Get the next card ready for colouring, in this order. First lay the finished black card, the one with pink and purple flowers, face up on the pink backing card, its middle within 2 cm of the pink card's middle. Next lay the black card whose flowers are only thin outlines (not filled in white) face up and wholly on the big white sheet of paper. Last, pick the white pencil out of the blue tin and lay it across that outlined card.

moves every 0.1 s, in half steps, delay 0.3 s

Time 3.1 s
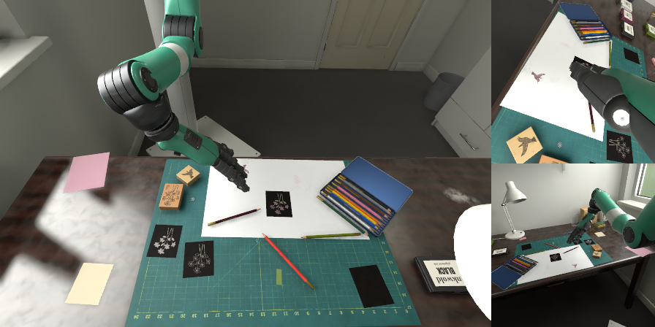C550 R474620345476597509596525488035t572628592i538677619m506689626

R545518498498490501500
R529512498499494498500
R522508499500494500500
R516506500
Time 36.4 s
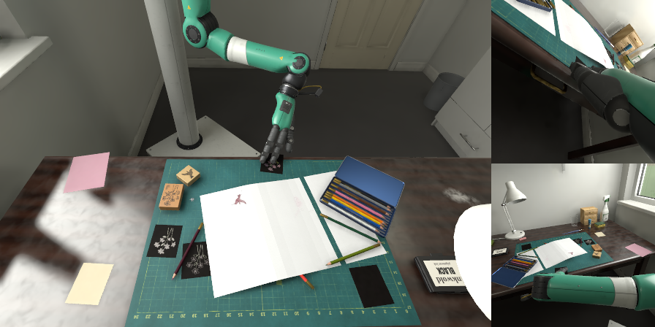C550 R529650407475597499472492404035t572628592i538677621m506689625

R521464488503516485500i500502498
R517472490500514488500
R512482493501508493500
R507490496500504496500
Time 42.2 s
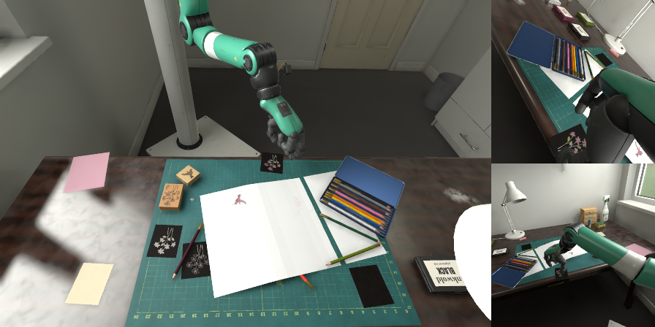C550 R532632381500600499562500421040t522517646i522600647m508555593

R489506504500464500500
R490508506500464500500
R491506508500464500500
R490506506503464501500
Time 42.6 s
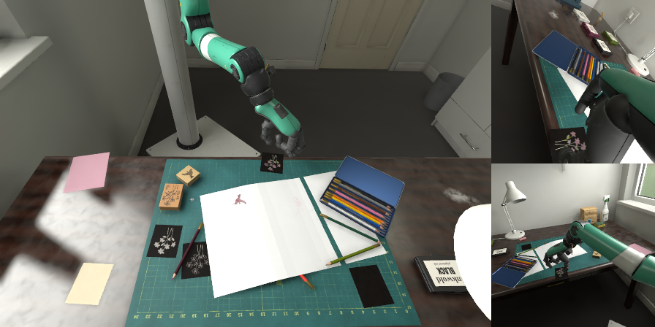C550 R530632382500600500579500439040t522517646i522600647m508555593

R491506505503464501500
R491506505500466500500
R491504505500472500500
R495504503503480501500
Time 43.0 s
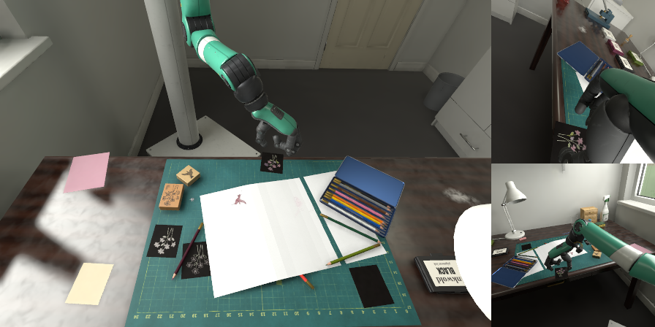C550 R528634383500600500593500463040t522517646i522600647m508555593

R497502502501488502500
hold
hold
hold
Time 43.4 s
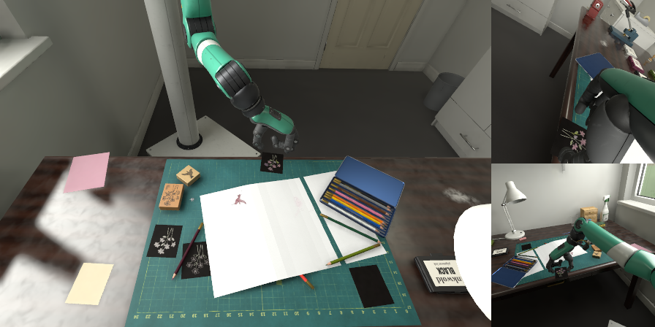C550 R526635384500600500599500484040t522517646i522600647m508555593

R502518499
R503536501
R503538501
R501530502
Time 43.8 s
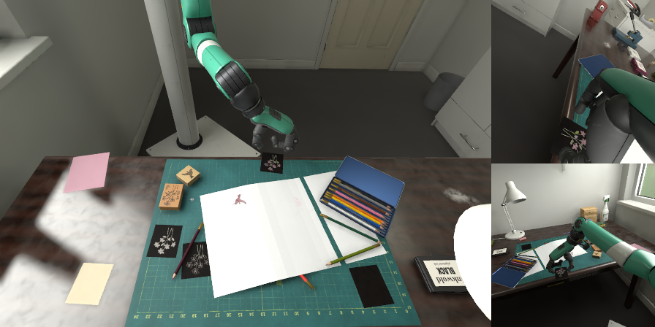C550 R526636384500600499599500486040t522517646i522600647m508555593

R500516500
R498508501t501502496i501498496
R498512501t500502500i500498500
R498514501501500502500t500504500i501495500m500500497
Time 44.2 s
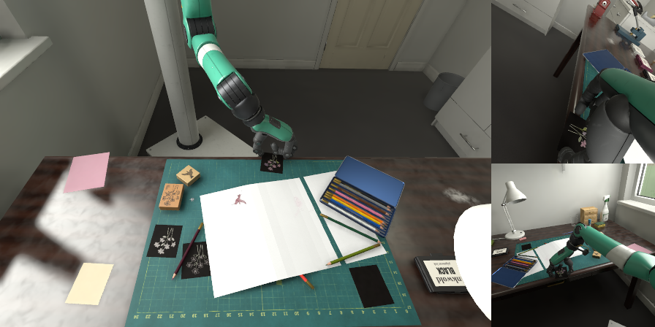C550 R527642384500600500599500486040t522517646i522599647m508555593

R498512501t500504499i501495499m500499496
R497516499t500504498m500500496
R496516500m500500496
Rm500500496
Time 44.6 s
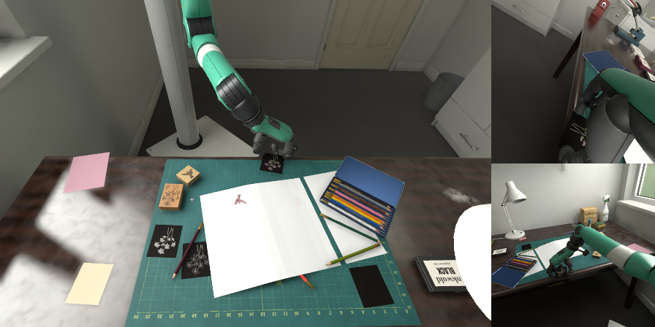C550 R527643384501600500599499486037t523519645i523597645m508555591

R497508502t499503499m500500496
R497504502
R498500501t499502499i500497500m501500496
R498494501i500497499
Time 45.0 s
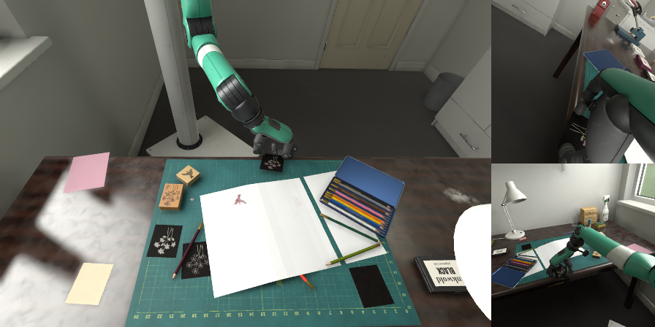C550 R527644384501600500599499486034t524521643i523595643m508554586

R497486499m500501497
R500480500t500501499
R500476500
R500474500t500501499i500499499
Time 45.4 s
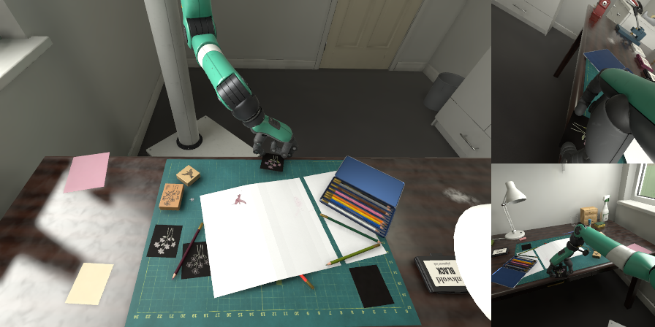C550 R527643384500600500599500486031t523522642i523594642m509555581

R500482500t500498497i500503498m500499512
Rt500499499i500502500
Rt501497498i500503499m500500508
Rt500498499m500500503
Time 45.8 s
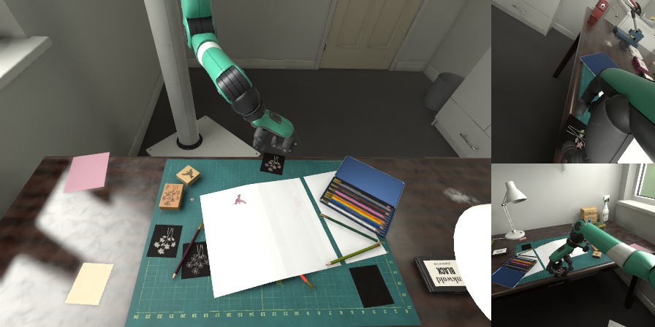C550 R527637384500600500599500486030t523523640i524593641m509555583

Rt500496503i499504504
R499500498500498500500t499493511i498509515
R501500497500496500500t498489513i498508512
R500500496500492500500t497489509i499510506
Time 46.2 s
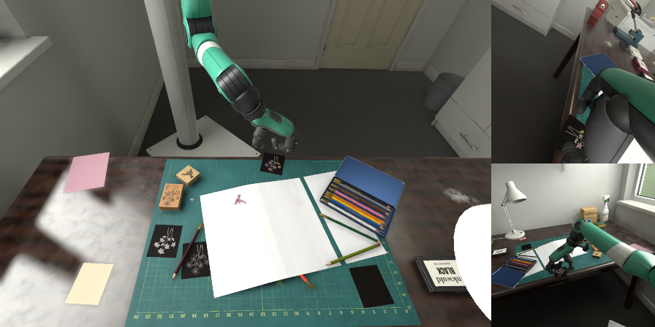C550 R527637385500600500599500486034t523521639i523596640m509554592

R499500494500490500500t500493504i500506501
R499500494500490500500t503497501
R499498494500488500500t503498500
R499498494500488500500t499498500
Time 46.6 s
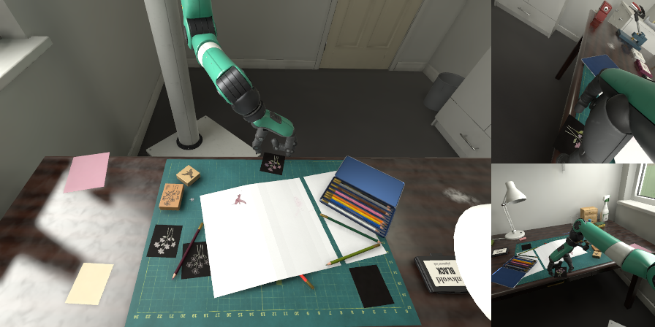C550 R527638384500600500600500491053t521508652i521608654m509554593

R497500495500490500500
R500500496500494500500
R501500497500496500500
hold
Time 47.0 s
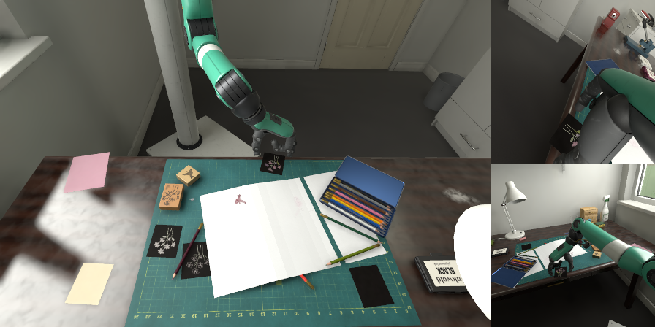C550 R526637382500600500600500499057t523505653i521610654m509554593

hold
R499508503
R498514505
R498516505
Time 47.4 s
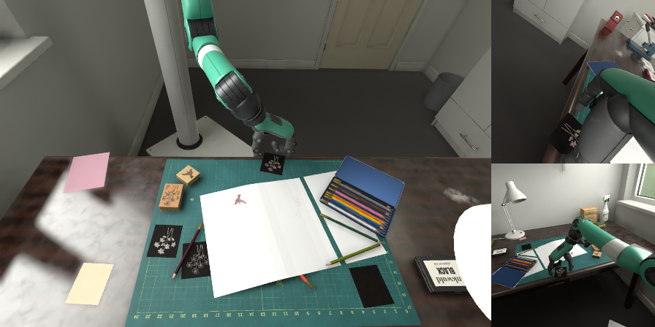C550 R526637382500600500600500502057t522505653i521610654m509554593

R499514503
R494508501
R486502503
R482504505
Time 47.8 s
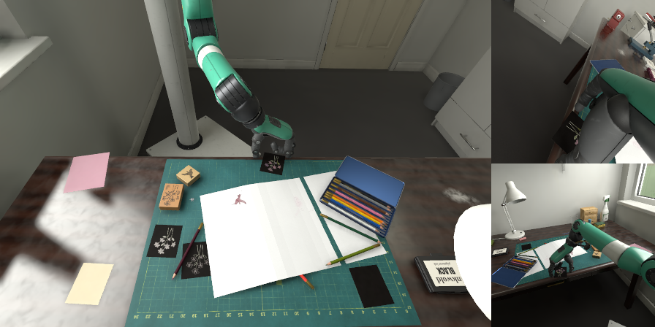C550 R526640383500600500600500502057t522505653i521610654m509554593

R483502507
R483502507
R483502507
R485502506
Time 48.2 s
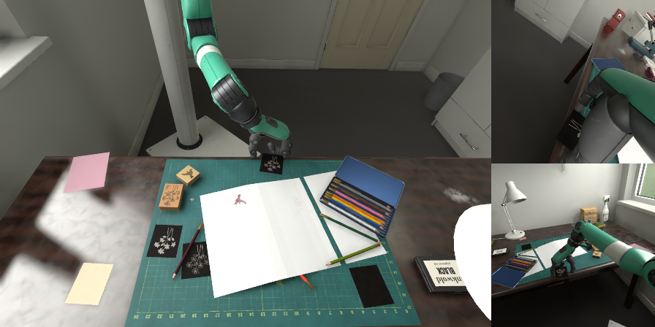C550 R523641384500600500600500502056t521506653i521611654m509554593

R486500508
R493490504t501499500
R503478501t500503500i500496500
R504482500t500507499i500493500
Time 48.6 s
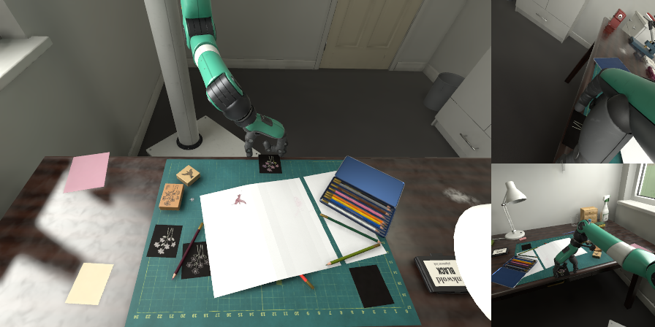C550 R520641385500600499600500502056t521506653i521611654m509554593

R503490498t500510493i500494499
R503494494t500506497i500494494
R505492493t500503495i500495493
R506492494t500499500
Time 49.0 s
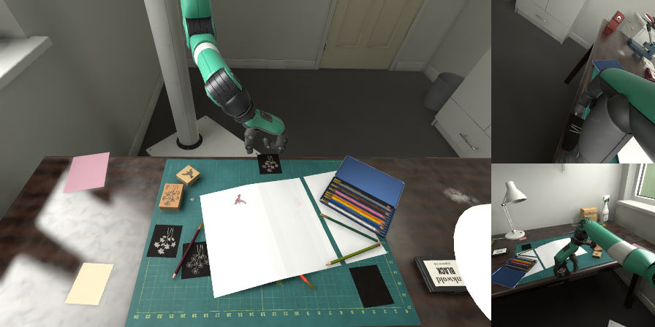C550 R520638386500600500600500502049t521510653i521605654m509554593

R506492494t500500499
R504492495t499501499
R502494496t497502498
Rt500501498
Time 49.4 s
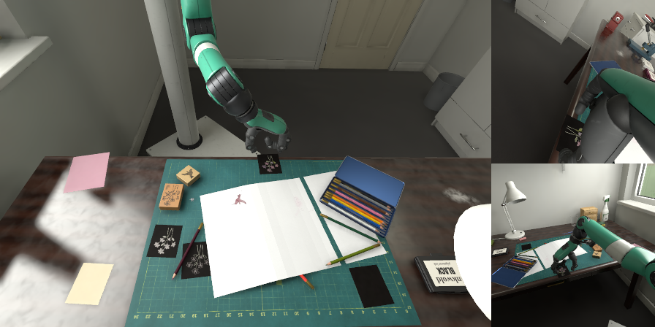C550 R521636384500600500600500502041t522515648i522599647m509554593

hold
hold
R503518501500494500500
R507536501500490500500
R507536501500492500500
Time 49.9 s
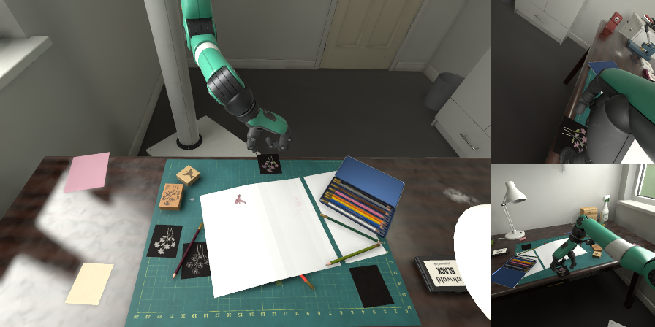C550 R522635383500600500600500502040t521517646i522599647m509554593

R503528501
R500516500
Rt501502496i501498495
R501512502t500502500i500498500
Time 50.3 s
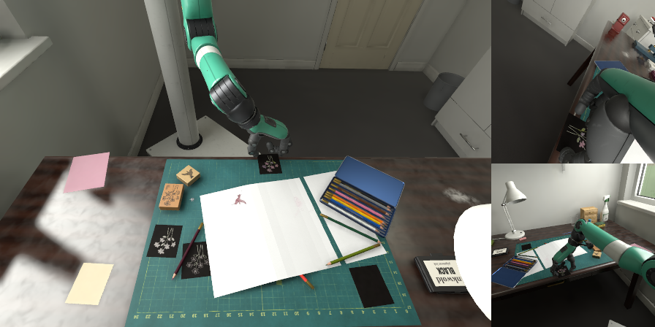C550 R523641384500600500600500507040t521516646i522599647m509554593

R501516502t500504500i500497500m500500497
R501516502t501505499i501496499m500499496
Rm500500496
R501518502t500505499m500500496
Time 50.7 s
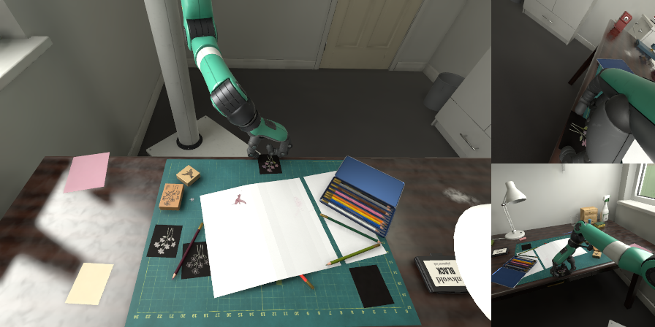C550 R523643383499600499600501507038t522517643i522598644m509554593

Rm500500496
Rt500503500i500499500m500500496
R500514504t500504500m500500496
Rt500504499i500499499m500500497
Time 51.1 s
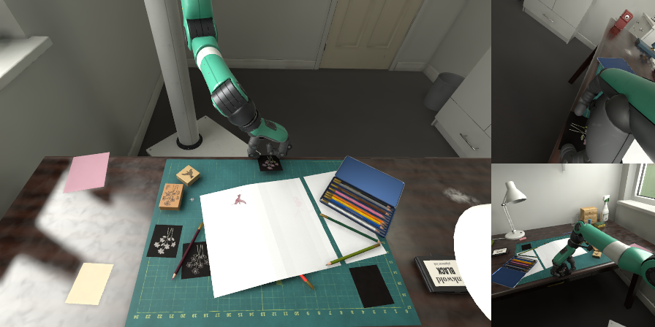C550 R522643383498600499600502507033t523520642i523594644m509554588

Rm500501497
hold
R499508503t501504499i500499499
R499504503
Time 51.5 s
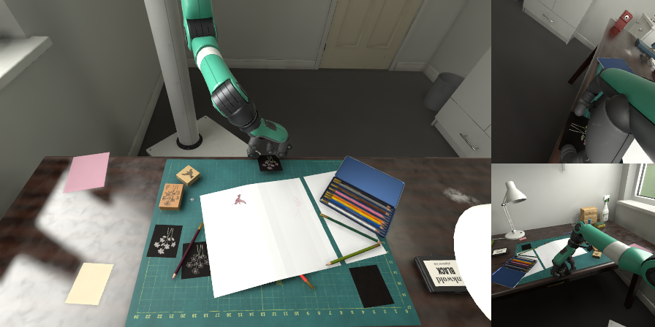C550 R523643383499600499600501507034t522519641i523593643m509554583

R501498502t501504500
R501492502t501503500
R500484500i500500499
R500480500
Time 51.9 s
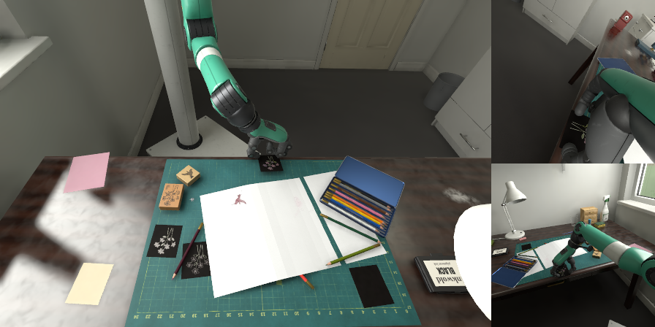C550 R522644383499600499600501507032t522522640i523592642m509555581

R500476500t500497499i500503499m500500507
R500474500
R500482500t500497499m500500508
Rm500500506
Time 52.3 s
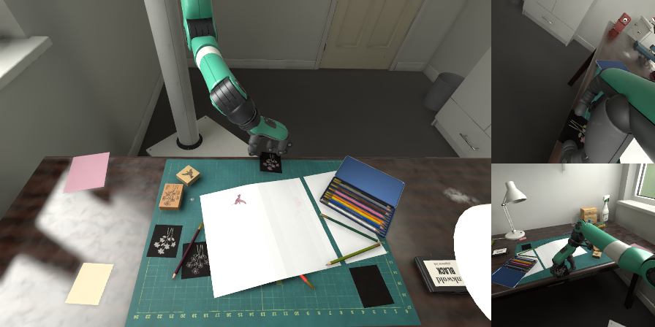C550 R523641384500600500600500507029t523524640i524592641m509555581

hold
hold
R504502500500506500500t498495508i498506509m500500501
R509504500500510500500t498495510i498503508
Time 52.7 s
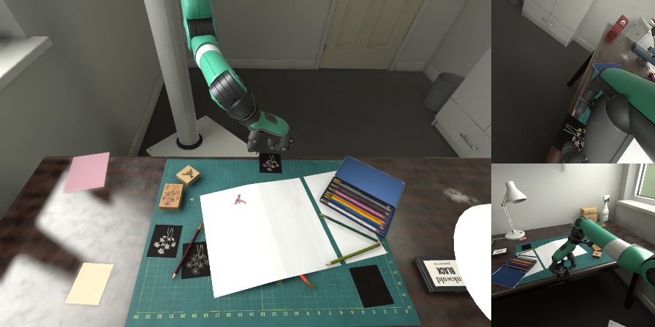C550 R523637384500600500600500507033t523521638i524595640m509555591

R509504500500512500500i499503506
R508502498500514500500t499499501i500500499
R504506500t499500498
R501508502t500500498
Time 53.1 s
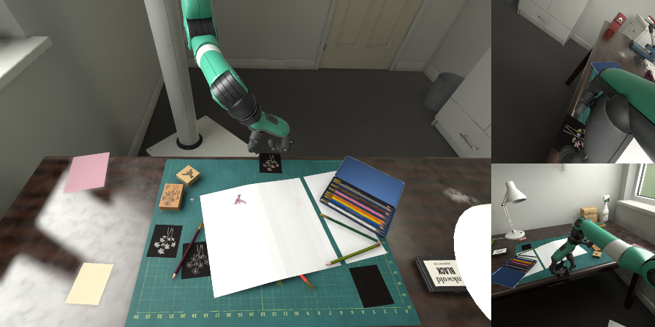C550 R524638384500600500600500504040t522517645i522600648m509555593

hold
R500502500
hold
hold
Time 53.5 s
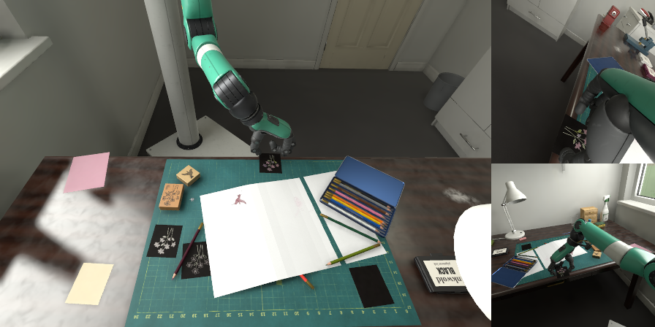C550 R525639383500600500600500497040t521516646i522600647m509555593

R500506500
R500514500
R500514500
R500512500t501502496i501497495
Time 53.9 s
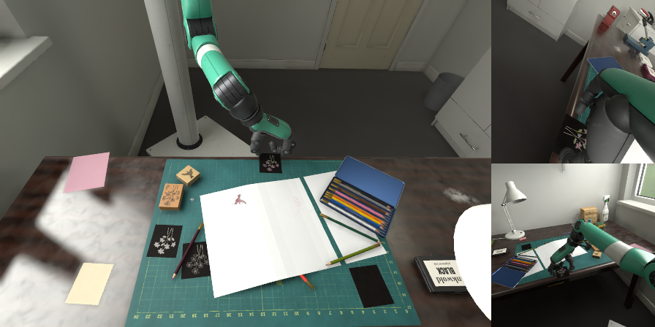C550 R525639383500600500600500497041t521516646i522600647m509555593

R500510500t500502500i500498500
R500510500t501505500i501496500m500500497
R500510500t501505499i501496499m500499496
Rm500500496
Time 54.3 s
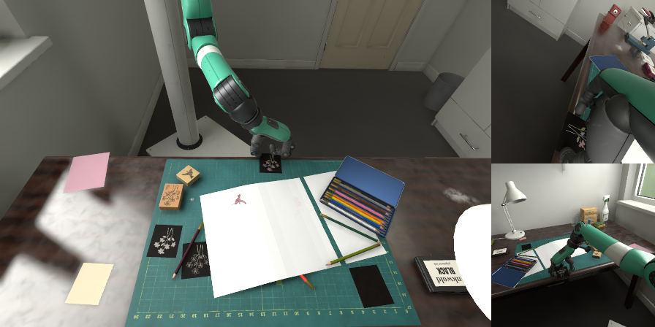C550 R525642383500600500600500498039t521517645i522599645m509555593

R501512502m500500496
Rm500500496
Rt500503500i500499500m500500496
Rt500504500m500500496
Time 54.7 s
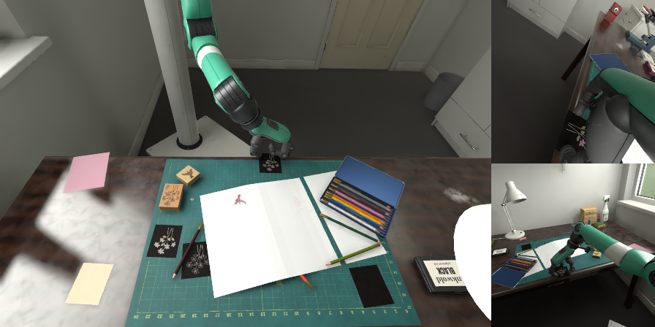C550 R524643383499600500600501497034t523519643i523594644m509554589

Rt500504499i500499499m500500496
Rm500501497
hold
Ri500498499
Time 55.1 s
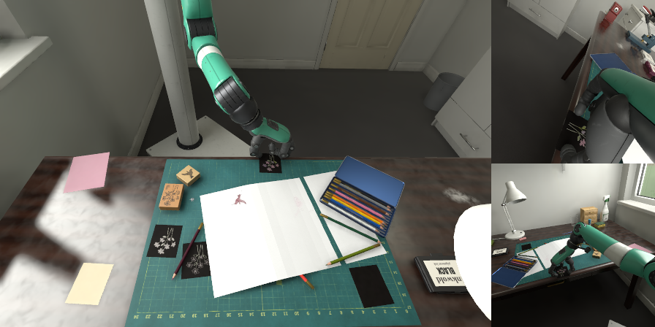C550 R525643383499600499600501497034t523519642i523594643m509554584

hold
hold
hold
R501502502
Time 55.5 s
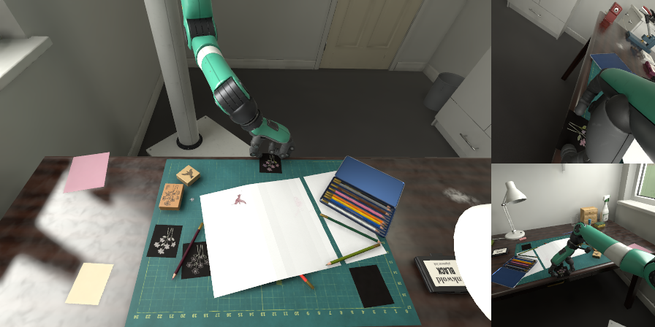C550 R525643383499600499600501497035t522520641i523594643m509555581

R501500502
R501498502
R499494503
R500488500
R500484500
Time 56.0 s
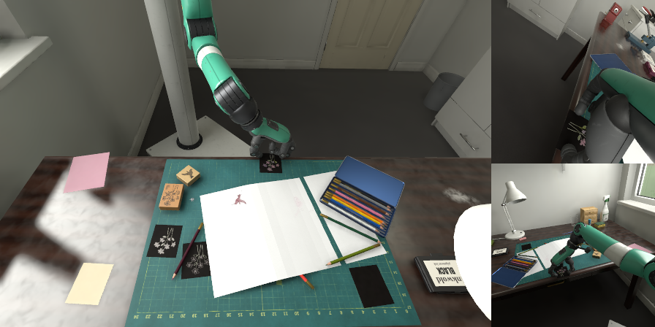C550 R525643383500600500600500497034t522520641i523594642m509555581

R500482500
R500480500
R500480500
R500486500
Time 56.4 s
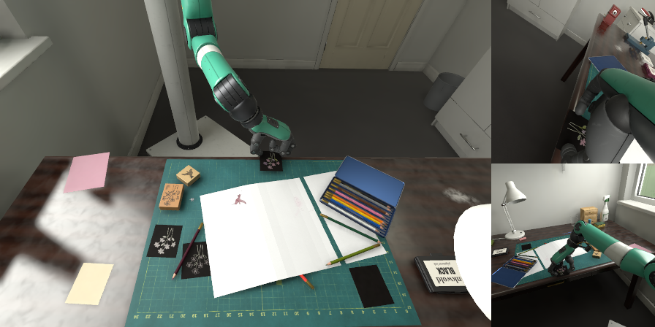C550 R525641383500600500600500497034t522520641i523595642m509555581

hold
hold
R502486478500508500500
R497472458500516500500
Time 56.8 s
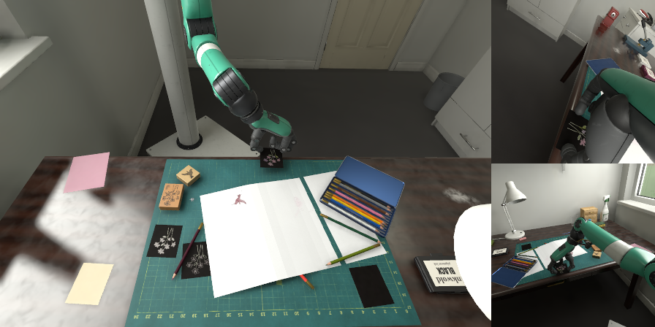C550 R525637384500600500600500497034t522520641i523595642m509555581

R471468452500524500500
R439472457500530500500
R414484470500530500500
R403496486500528500500
